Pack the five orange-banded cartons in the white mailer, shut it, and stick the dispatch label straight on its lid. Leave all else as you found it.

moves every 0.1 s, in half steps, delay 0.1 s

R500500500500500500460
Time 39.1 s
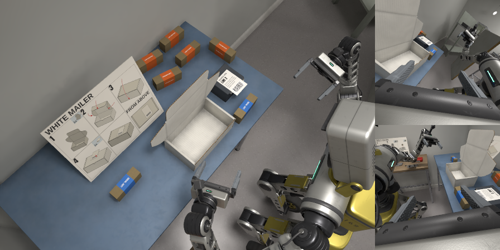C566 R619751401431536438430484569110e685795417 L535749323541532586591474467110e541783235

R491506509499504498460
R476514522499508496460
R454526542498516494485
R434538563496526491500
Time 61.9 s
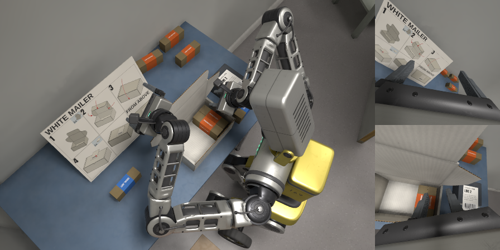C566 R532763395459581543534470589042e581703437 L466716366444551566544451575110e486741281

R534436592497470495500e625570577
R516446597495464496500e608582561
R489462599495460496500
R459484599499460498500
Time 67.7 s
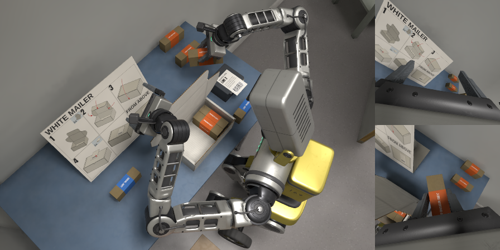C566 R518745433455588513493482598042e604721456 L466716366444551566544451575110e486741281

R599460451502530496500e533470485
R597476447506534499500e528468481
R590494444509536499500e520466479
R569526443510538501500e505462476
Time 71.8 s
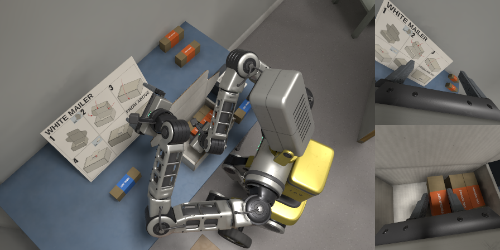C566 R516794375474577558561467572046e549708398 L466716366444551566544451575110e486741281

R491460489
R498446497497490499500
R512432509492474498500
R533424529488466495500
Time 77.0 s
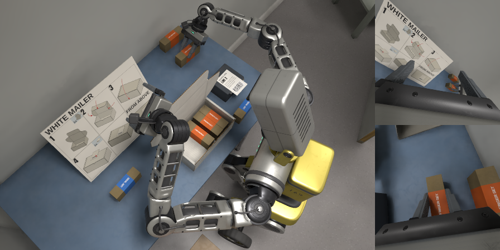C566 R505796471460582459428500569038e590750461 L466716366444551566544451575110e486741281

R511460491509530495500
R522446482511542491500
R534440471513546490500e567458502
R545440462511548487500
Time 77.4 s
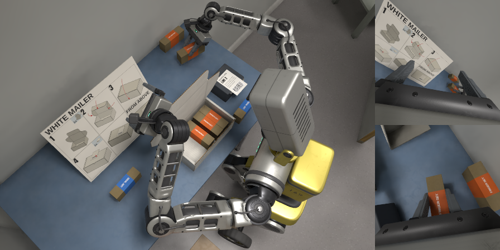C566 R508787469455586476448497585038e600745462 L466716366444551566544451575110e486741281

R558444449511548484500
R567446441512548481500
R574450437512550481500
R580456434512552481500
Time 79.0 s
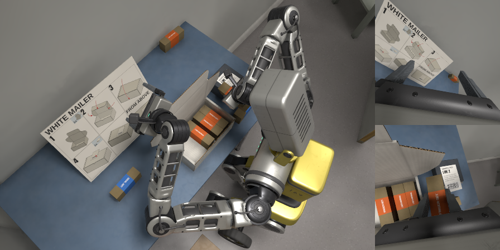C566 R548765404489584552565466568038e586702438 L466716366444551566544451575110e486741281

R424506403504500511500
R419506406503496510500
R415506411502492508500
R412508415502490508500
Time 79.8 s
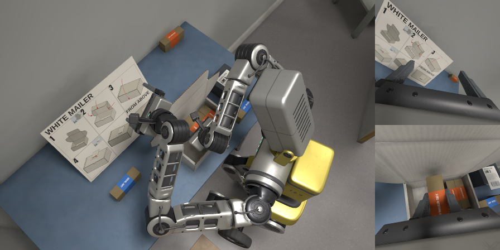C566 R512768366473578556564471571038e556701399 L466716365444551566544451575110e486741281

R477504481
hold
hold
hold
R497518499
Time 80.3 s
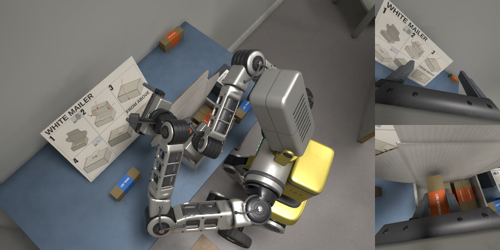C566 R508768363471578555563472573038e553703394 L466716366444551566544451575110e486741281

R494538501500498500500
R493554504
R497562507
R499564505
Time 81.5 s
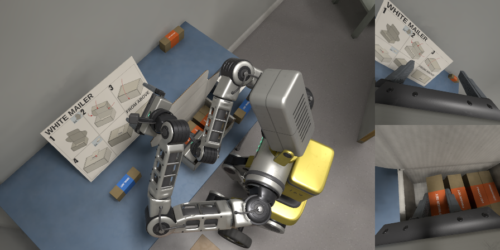C566 R508794366471578555562472573038e546713393 L466716366444551566544451575110e486741281

R509504511
R506508506
R503508501
R502506499
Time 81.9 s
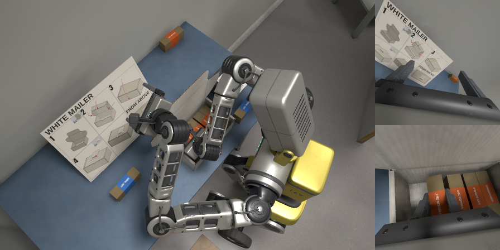C566 R509795368471578555562472573038e546712395 L466716366444551566544451575110e486741281

hold
hold
R502500503
R505498504
R506498506
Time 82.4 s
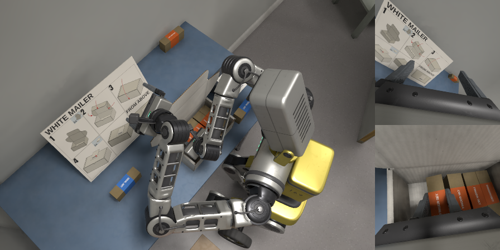C566 R510795368471578555562472573038e546712395 L466716365444551566544451575110e486741281

R503498505
R501502502
R499504498
hold
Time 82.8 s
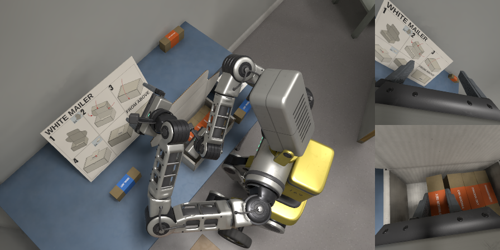C566 R510795369471578555562472573038e547712396 L466716366444551566544451575110e486741281

hold
R499504498500500500510
R499504498500500500504
hold
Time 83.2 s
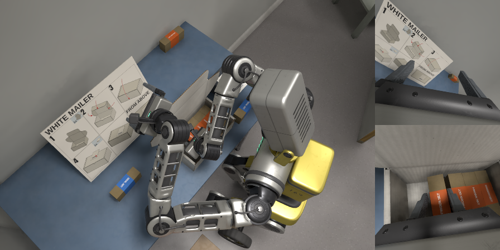C566 R510795369471578555562471573048e546712395 L466716366444551566544451575110e486741281

hold
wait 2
R500498500
R499490498
R495480496
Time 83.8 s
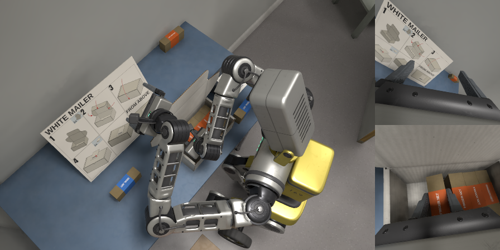C566 R510795369471578555562471573042e546712395 L466716366444551566544451575110e486741281

R493466492
R496454493498502501500
R516444511497512502500
R540442537495520503500
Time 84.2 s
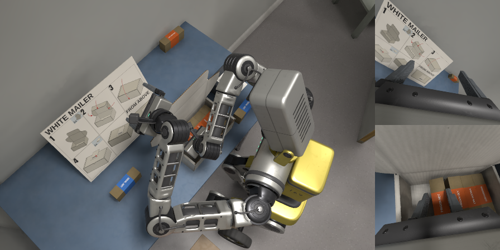C566 R509788368471578555562472573042e548710396 L466716366444551566544451575110e486741281

R565448562492522502500
R581458578491522501500
R585464584491522501500
R584468587493520500500
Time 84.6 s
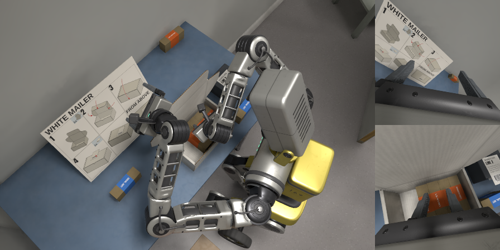C566 R522777380478581554574477564042e559702410 L466716366444551566544451575110e486741281

R582470591493518500500e595488593
R579472595493518500500e605498591
R574472598495520499500e613514589
R567472602496522500500
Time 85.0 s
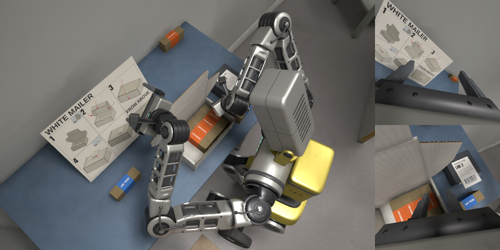C566 R540770400485584551582482554042e580699432 L466716366444551566544451575110e486741281

R557472608497522502500
R542474614500522504500
R518480620504524507500
R494488622505524509500e557552534
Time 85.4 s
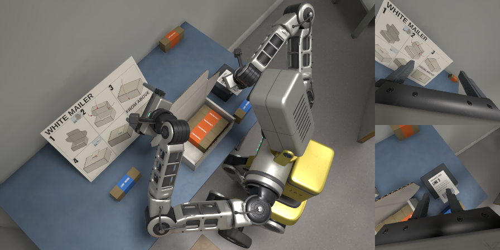C566 R551764420490586550589485543042e605709449 L466716366444551566544451575110e486741281

R462502616511522510500
R436516603514520512500
R417530591513518511500
R408538580515516510500e433500498
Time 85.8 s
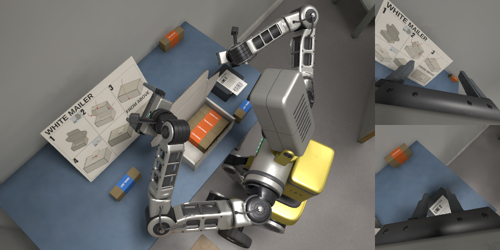C566 R545764448493582557597491524042e610718455 L466716366444551566544451575110e486741281

R402544570515514510500e420498491
R400548562513514511500e414506488
R403552555511512510500e410516486
R408552548508512509500
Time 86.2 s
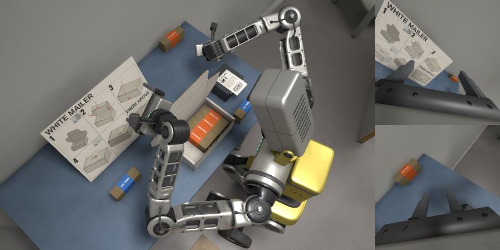C566 R524773463495576564599496512042e593719453 L466716365444551566544451575110e486741281

R430542535504508507500
R453532523503504505500
R475516513502502503500e478518499
hold
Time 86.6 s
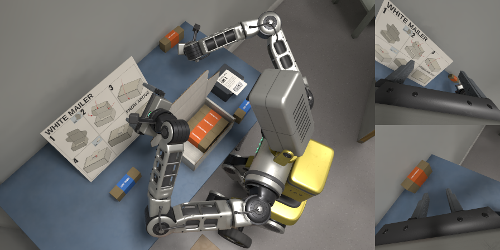C566 R509782471496574567600501504042e579723450 L466716366444551566544451575110e486741281

hold
hold
B500500501
R500502500 B503500510
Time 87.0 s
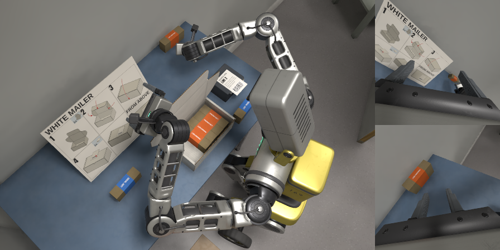C566 R508783471496574567600501504042e578725451 L466716366444551566544451575110e486741281

B509500522
B512500528
L497502499 B509500520
hold
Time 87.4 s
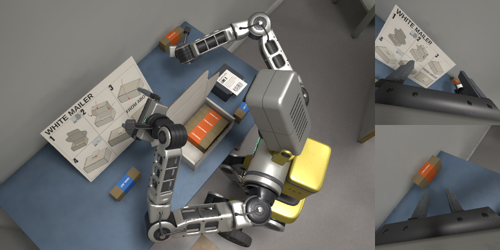C566 R498783468492574567600501510042e569725451 L462716360441551563540451578110e486741277

hold
hold
L498500501
hold
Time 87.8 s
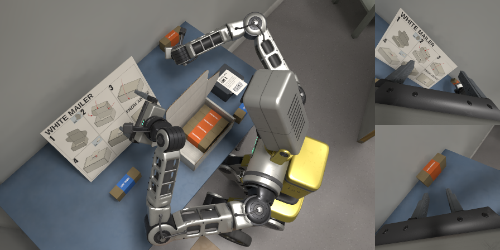C566 R496783467492574567599501511042e567725451 L461716358440551562539451578110e486741276

hold
R498500510499508503511
R497502521499516507500
R494504537499528512500
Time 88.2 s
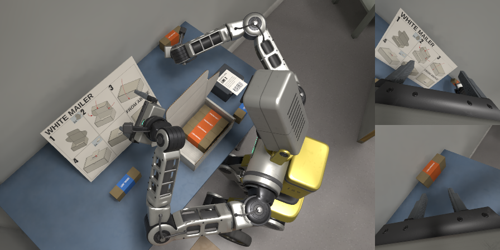C566 R495783468493574567600503507053e567725451 L461716358440551562539451578110e486741276

R492502551498538514500
R491504558499544516500
R493504562500548518500
R493506562499548521500
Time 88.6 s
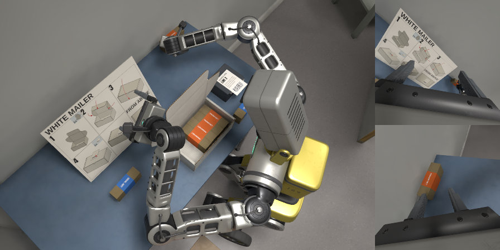C566 R494784480505575566596514477053e562728450 L461716359440551562539451578110e486741276

R494504559499546521500
R495504556500546518500
R495504552500542518500
R497504538500530513500
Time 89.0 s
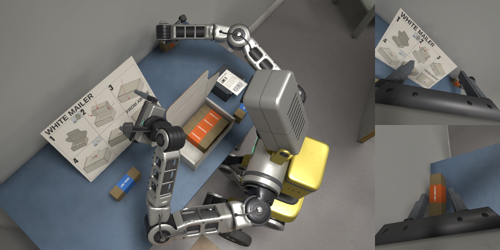C566 R492785493518577562579526445053e554735446 L461716359440551562539451578110e486741276

R499502525500520509500
hold
R499500503501502502500
hold
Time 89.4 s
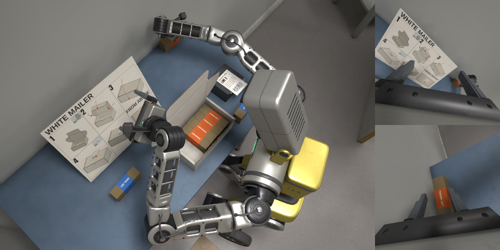C566 R492785497521578559570530435053e549739442 L461716359440551562539451578110e486741276

hold
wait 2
R498500501
hold
hold
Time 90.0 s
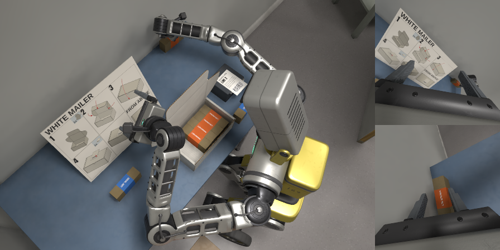C566 R492785497521578559569531435053e549739442 L461716359440551562539451578110e486741276

hold
R500514504
R501530506
R503542510500502500500
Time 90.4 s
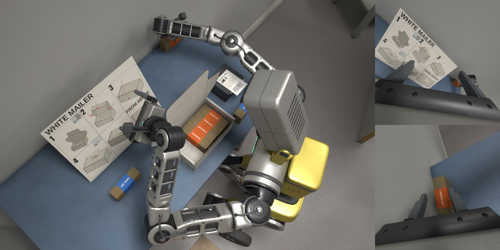C566 R492786498521578559570531435053e549740442 L461716358440551562539451578110e486741276

R504546512
R503542510
R504530507
R503514505
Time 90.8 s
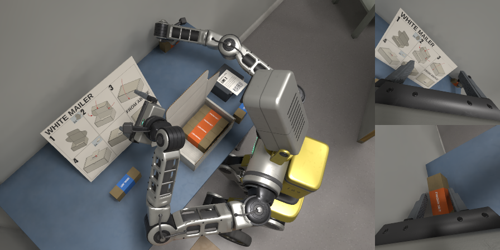C566 R492796500521578559569531434053e548745442 L461716359440551562539451578110e486741276

hold
hold
R499500498
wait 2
R500500500500500500460 L491510487498506501500
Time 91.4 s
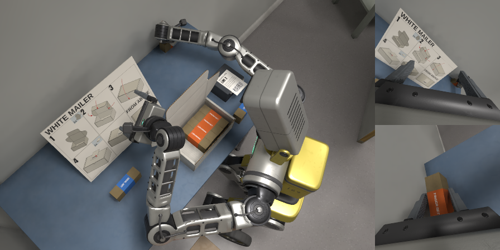C566 R493798500521578559569531434053e548746442 L461716359440551562539451578110e486741276

R500500500500500500460 L477522469495512503500
R500500500500500500460 L461536446488522504500
R500500500500498500490 L450550431485530505500
R501488497502492499490 L441558420485532505500
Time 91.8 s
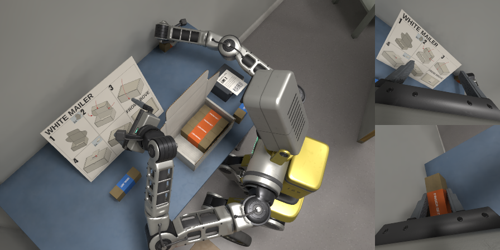C566 R493797500521578559569531434044e548746442 L458720354444552564545454577110e487746269

R504470491501486497490 L442558417485532505500
R511456474500478496500 L448554423486530507500
R519452457499470494500 L452550428488528506500
R522446442501464493500e567438531 L452552428488528506500
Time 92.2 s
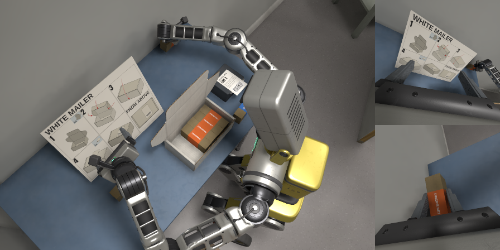C566 R494792497516577561576530443042e555739447 L444733334459558570566466567110e492755255

R518436426500456491500 L449558421487530509500
R506422423501450488500 L448564414487530509500
R489410434501446488500 L449562416488528508500
R483408439501446488500 L458552430488524506500
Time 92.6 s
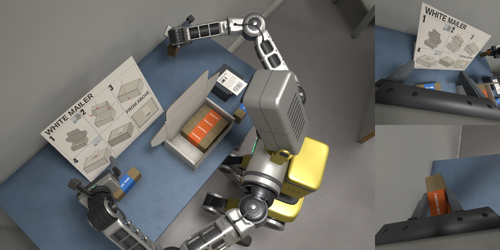C566 R497778483500576565593525471042e569727452 L433746317472563572581475553110e495759249

R486412437502448490500 L470538450491518505500
R490428445501456493500 L484522472495512503500
R494448461501468493500 L495510489496504502500
R495470478500480496500
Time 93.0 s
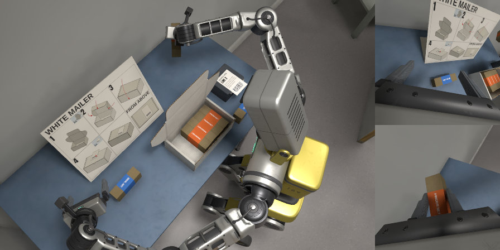C566 R495761471483576563598518505042e575719452 L426754305480566572588480542110e495758250

hold
hold
R500500500
hold
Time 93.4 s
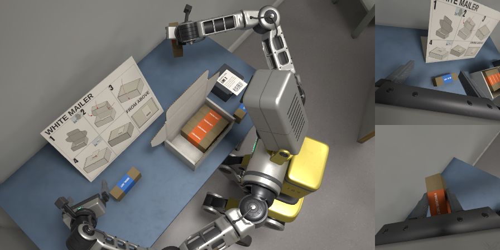C566 R494756467477576560597516517042e576718452 L426755305480567572589482542110e495758250

B496500497
B486500490
B471500480
B458501471
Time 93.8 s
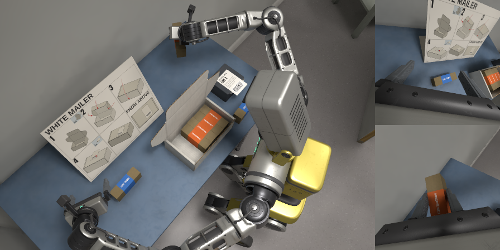C566 R500756467479576561598515515042e580718451 L429755307482567572590481540110e496758250

R507496501e504494498 L504496500 B448502465
B443502462
L500500500 B443502461
B448502464
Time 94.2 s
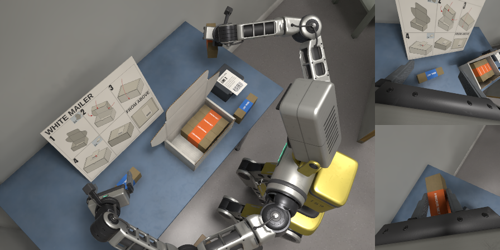C566 R537755466485576563599516504042e612717442 L448755315490567573594482530110e507758251

B457501470
B469501479
R496502501 B484501488
R494502499 L496502498
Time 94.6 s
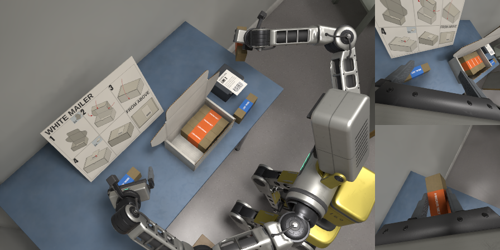C566 R564755463490576564599516496042e639717431 L463755319495567574596482522110e518758251

hold
hold
L503498500
hold
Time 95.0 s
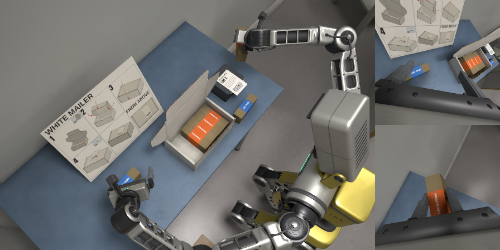C566 R563756463491576564599516496042e640717430 L462755319496567574596482522110e518758251

hold
hold
hold
R498500481500498500500
R493502459499494498500
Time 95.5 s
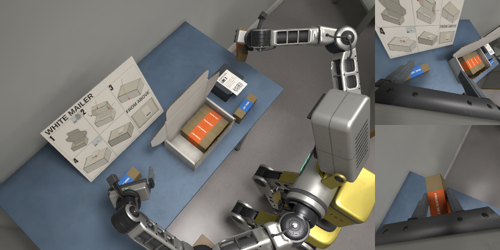C566 R563756462490576564599516496042e640717430 L462755319496567574596482522110e518758251

R489504429500488497500
R485508406501484494500
R484510392498482494500
R482510386498482494500e470478478
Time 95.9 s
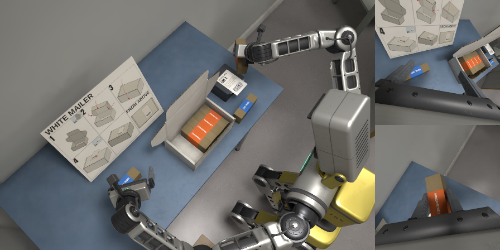C566 R561757448487576563599514504042e639715429 L462755319496567574596482522110e518758251

R479510386498480494500e462474472
R473508385499478493500
R466510388499478493500
R458512392498476494500
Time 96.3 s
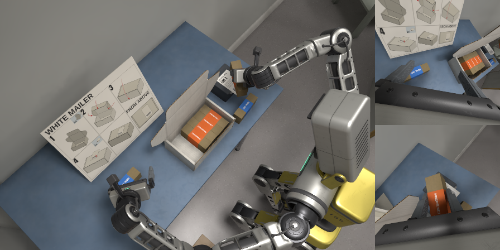C566 R555759420480578560597508521042e630710423 L462755319496567574596482522110e518758251

R450512394498474494500
R444510396499474496500
R438510401499474496500e433496446
R432510403499472496500e435500442
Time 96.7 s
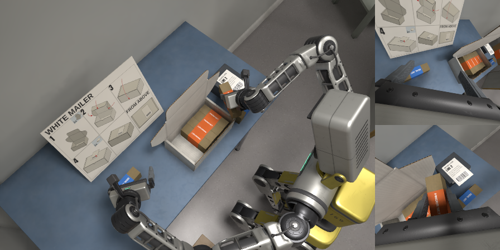C566 R546761399474579556593505537042e616708414 L462755319496567574596482522110e518758251

R429510406497472497500e436508441
R424510410497470497500
R418510415499470498500
R413514421500470497500
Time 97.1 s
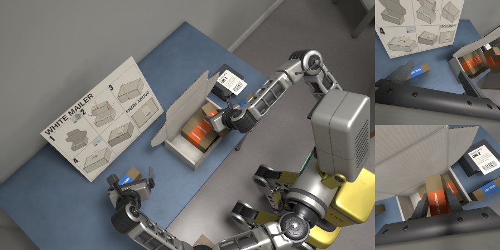C566 R528764376465581547581502558042e602710401 L462755319496567574596482522110e518758251

R410518431500472497500
R413518444499474498500
R431516463500480500500
R454512481500488500500
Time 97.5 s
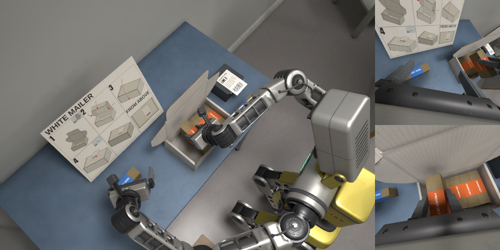C566 R510768361458582539568500573042e589718386 L462755319496567574596482522110e518758251

R477506493500494500500
hold
hold
hold
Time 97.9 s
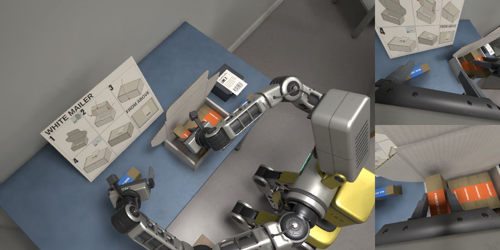C566 R505769359457582537565500576042e587721382 L462755319496567574596482522110e518758251

hold
hold
R498514501
R495532504
R495550504
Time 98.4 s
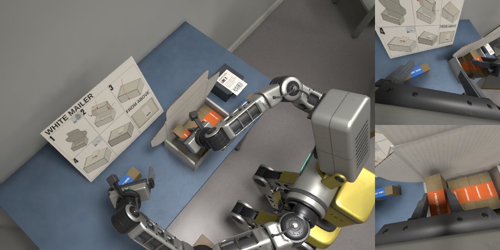C566 R505770360457582537565500576042e586721383 L462755319496567574596482522110e518758251

R495562504
R497566503
R497562503
R497554503
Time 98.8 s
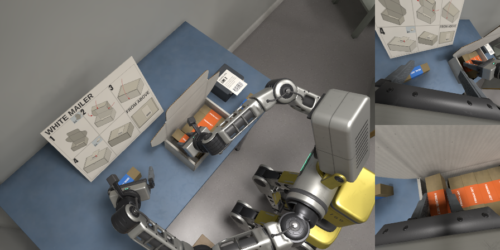C566 R504783361457582537565500576042e584727384 L462755319496567574596482522110e518758251

R500546500
R500532500
R500520500
R500512500
